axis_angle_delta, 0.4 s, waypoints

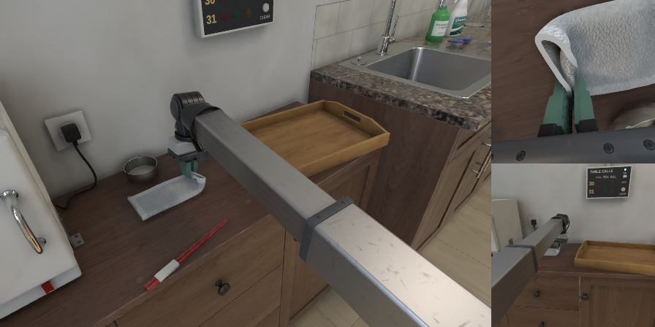R 1127 -62 32, 0 14 -99, 0 99 14, 7. Camera 487 239 530, 65 -50 -57, -63 -78 -3

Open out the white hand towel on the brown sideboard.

position: 0.0 -1.1 -0.6; rotation: -0.67 -0.05 0.74 0.2; gripper: 0.5
